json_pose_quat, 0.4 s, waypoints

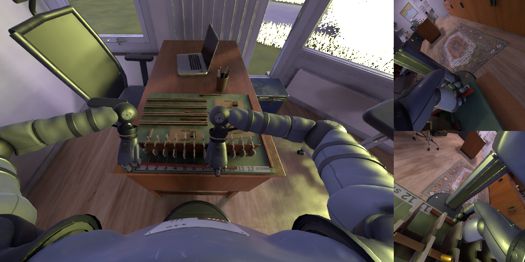R 325 -88 36, -1 0 -100, -100 4 1, 7, tips 15 36 124, 25 56 127, 6 59 123, -10 40 59, -21 40 54. L 338 266 37, 0 0 -100, 100 -4 0, 5, tips 15 -35 124, 24 -55 125, 6 -55 125, -10 -41 58, -21 -40 53. Base. Head 0 54. Camera 132 1 567, 58 0 -82, 0 -100 0
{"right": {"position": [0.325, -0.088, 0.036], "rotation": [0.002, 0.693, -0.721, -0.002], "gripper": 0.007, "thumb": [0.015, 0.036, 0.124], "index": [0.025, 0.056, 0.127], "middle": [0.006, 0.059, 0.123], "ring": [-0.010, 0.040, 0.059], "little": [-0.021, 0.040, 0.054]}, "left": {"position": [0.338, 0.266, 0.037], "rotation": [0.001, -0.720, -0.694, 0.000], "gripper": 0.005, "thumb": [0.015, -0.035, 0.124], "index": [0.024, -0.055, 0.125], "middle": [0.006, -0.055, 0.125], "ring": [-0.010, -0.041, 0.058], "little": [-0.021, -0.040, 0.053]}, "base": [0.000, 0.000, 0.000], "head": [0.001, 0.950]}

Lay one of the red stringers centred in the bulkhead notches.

{"right": {"position": [0.325, -0.087, 0.075], "rotation": [0.000, 0.694, -0.720, -0.001], "gripper": 0.000, "thumb": [0.016, 0.047, 0.120], "index": [0.022, 0.043, 0.122], "middle": [0.006, 0.058, 0.122], "ring": [-0.010, 0.041, 0.057], "little": [-0.021, 0.041, 0.052]}, "left": {"position": [0.338, 0.266, 0.076], "gripper": 0.000, "thumb": [0.017, -0.049, 0.119], "index": [0.022, -0.048, 0.123], "middle": [0.005, -0.049, 0.122], "ring": [-0.011, -0.042, 0.056], "little": [-0.021, -0.041, 0.051]}}
